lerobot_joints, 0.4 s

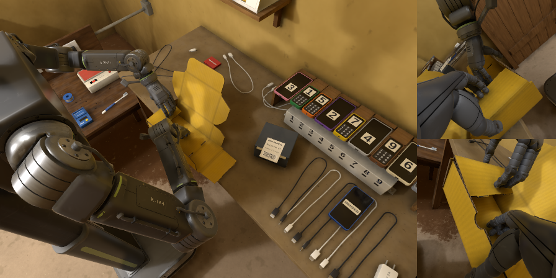R joints 26 34 -72 117 19 -68 39, 338 -29 872, -12 -6 -99, 78 61 -14, 79, tips 13 -8 103, 18 89 104, 3 78 107, -11 90 102, -23 88 86. L joints 25 44 -49 112 -107 63 135, 377 96 927, 1 -2 -100, -2 100 -2, 51, tips 13 -10 104, 18 -75 105, 4 -73 104, -11 -69 103, -23 -72 92. Torso joints 851. Base. Camera 167 -533 1668, 29 46 -84, 77 -64 -9
{"right_j1.pos": 25.7, "right_j2.pos": 34.2, "right_j3.pos": -71.7, "right_j4.pos": 117.2, "right_j5.pos": 18.5, "right_j6.pos": -67.8, "right_j7.pos": 38.8, "right_grip.pos": 98, "right_thumb_x.pos": 12.9, "right_thumb_y.pos": -8.2, "right_thumb_z.pos": 103.3, "right_index_x.pos": 17.7, "right_index_y.pos": 88.6, "right_index_z.pos": 104.4, "right_middle_x.pos": 3.3, "right_middle_y.pos": 78.4, "right_middle_z.pos": 106.6, "right_ring_x.pos": -10.9, "right_ring_y.pos": 89.9, "right_ring_z.pos": 102.3, "right_little_x.pos": -23.5, "right_little_y.pos": 88.0, "right_little_z.pos": 85.7, "left_j1.pos": 24.8, "left_j2.pos": 44.2, "left_j3.pos": -49.3, "left_j4.pos": 111.5, "left_j5.pos": -107.1, "left_j6.pos": 63.4, "left_j7.pos": 135.0, "left_grip.pos": 64, "left_thumb_x.pos": 12.6, "left_thumb_y.pos": -10.1, "left_thumb_z.pos": 104.4, "left_index_x.pos": 18.2, "left_index_y.pos": -74.7, "left_index_z.pos": 104.8, "left_middle_x.pos": 3.5, "left_middle_y.pos": -73.4, "left_middle_z.pos": 103.8, "left_ring_x.pos": -10.7, "left_ring_y.pos": -69.3, "left_ring_z.pos": 102.6, "left_little_x.pos": -22.8, "left_little_y.pos": -71.8, "left_little_z.pos": 91.7, "t1.pos": 850.7, "forward.pos": 0.0, "left.pos": 0.0, "turn_left.pos": 0.0}

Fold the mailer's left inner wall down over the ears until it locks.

{"right_j1.pos": 26.6, "right_j2.pos": 33.2, "right_j3.pos": -72.0, "right_j4.pos": 114.4, "right_j5.pos": 21.9, "right_j6.pos": -68.1, "right_j7.pos": 37.3, "right_grip.pos": 100, "right_thumb_x.pos": 11.6, "right_thumb_y.pos": -5.2, "right_thumb_z.pos": 104.0, "right_index_x.pos": 18.0, "right_index_y.pos": 89.7, "right_index_z.pos": 104.1, "right_middle_x.pos": 5.3, "right_middle_y.pos": 93.3, "right_middle_z.pos": 106.2, "right_ring_x.pos": -10.7, "right_ring_y.pos": 89.1, "right_ring_z.pos": 103.1, "right_little_x.pos": -23.4, "right_little_y.pos": 88.2, "right_little_z.pos": 85.7, "left_j1.pos": 25.1, "left_j2.pos": 43.5, "left_j3.pos": -50.2, "left_j4.pos": 110.2, "left_j5.pos": -108.6, "left_j6.pos": 64.1, "left_j7.pos": 135.5, "left_grip.pos": 44, "left_thumb_x.pos": 12.5, "left_thumb_y.pos": -9.2, "left_thumb_z.pos": 104.4, "left_index_x.pos": 16.9, "left_index_y.pos": -62.8, "left_index_z.pos": 104.8, "left_middle_x.pos": 3.2, "left_middle_y.pos": -65.0, "left_middle_z.pos": 105.9, "left_ring_x.pos": -10.7, "left_ring_y.pos": -69.6, "left_ring_z.pos": 102.6, "left_little_x.pos": -22.8, "left_little_y.pos": -71.8, "left_little_z.pos": 91.7, "t1.pos": 848.8, "forward.pos": 0.1, "left.pos": 0.1, "turn_left.pos": 0.0}
